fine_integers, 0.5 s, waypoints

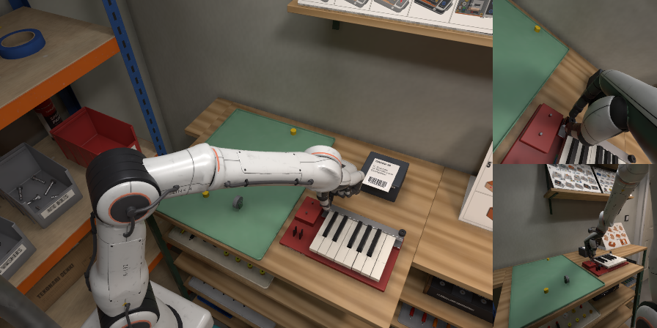R 577 -278 948, -3 -1 -100, 100 -8 -3, 2, tips 19 50 177, 23 83 178, 9 63 99, -14 58 88, -31 57 80. Base. Camera -86 -450 1801, 58 38 -71, 47 -88 -9
57687,-27782,94787,-22958,-21281,424,167,1910,4983,17676,2309,8266,17809,942,6293,9911,-1382,5849,8838,-3061,5691,7981,0,0,0

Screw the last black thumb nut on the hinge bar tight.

57669,-27765,94789,-23052,-21231,294,450,744,4948,17667,3363,8281,17795,940,6283,9910,-1387,5849,8859,-2998,5696,7934,-11,-12,-1
